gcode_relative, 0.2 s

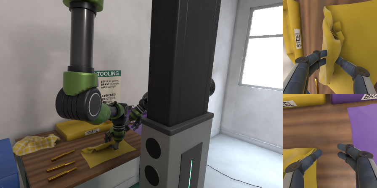R 352 -165 907, 42 0 -91, 0 -100 0, 37, tips 0 -27 145, 12 26 147, -12 26 147. L 319 6 875, 64 0 -77, -77 0 -64, 12, tips 0 16 144, 12 -12 146, -12 -13 146. Base. Camera -428 457 1344, 73 -66 -21, -66 -75 4

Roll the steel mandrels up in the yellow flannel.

T1 G91 G1 X0.0 Y0.0 Z0.0 A0.0 B0.0 C0.0 S36.8
T2 G91 G1 X-0.8 Y0.1 Z-1.3 A0.0 B1.1 C-0.1 S0.0
